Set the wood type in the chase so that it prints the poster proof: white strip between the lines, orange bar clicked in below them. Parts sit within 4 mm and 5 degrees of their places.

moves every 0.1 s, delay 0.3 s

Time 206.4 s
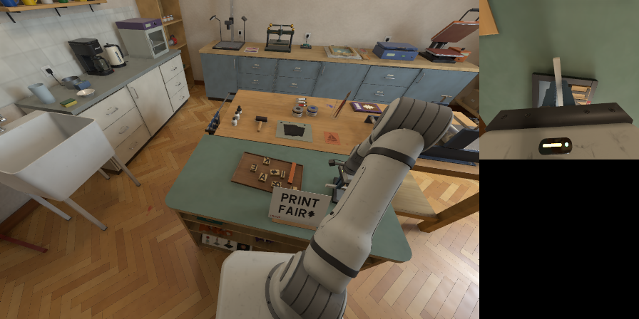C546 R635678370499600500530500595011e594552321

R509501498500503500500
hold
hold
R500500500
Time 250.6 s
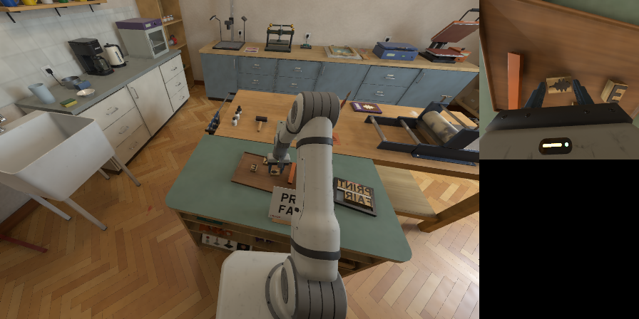C546 R553685401500600500400500504055e548555343

hold
R500499500500500500486
hold
R500500500
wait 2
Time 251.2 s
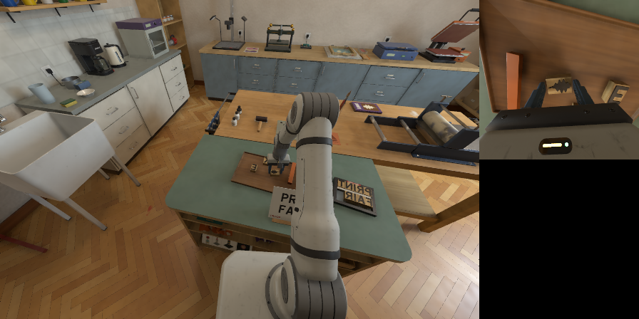C546 R553686401500600500400500504050e548555343

hold
R500499500
R500495500
R500489500
R500483499
R501479499500501500500
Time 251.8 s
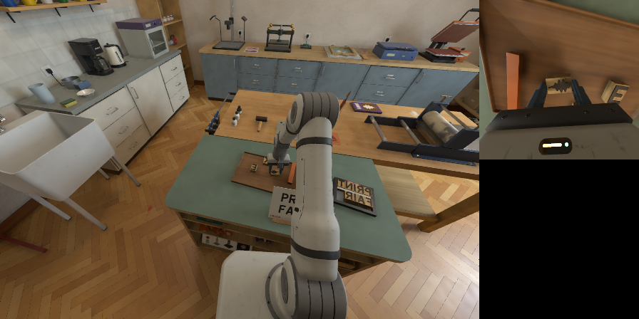C547 R553685401500600500400500504049e548555342

R509481496500506500500
R519486492500513501500
R533490486500522501500
R544493481500530500500
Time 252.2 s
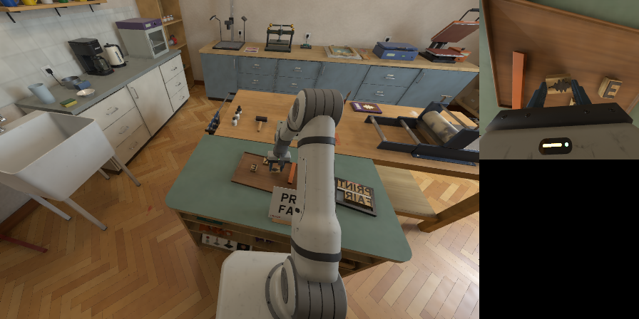C546 R554678401500600500400500505049e549550339

R554495477500537500500
R560496475500542500500
R562498474500543500500
R562499474500543499500
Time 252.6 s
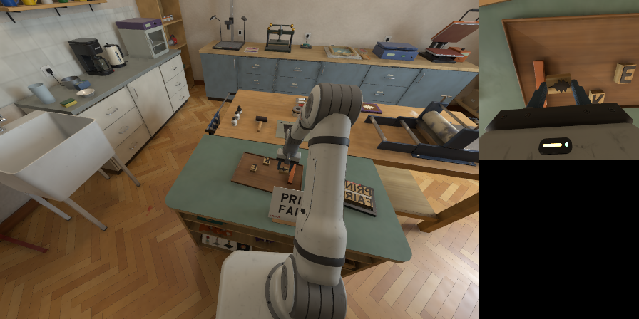C546 R569674395500600500408500540049e558546333

R562501473499543499500
R563502473499543500500
R563504473500543500500
R561505474500542499500
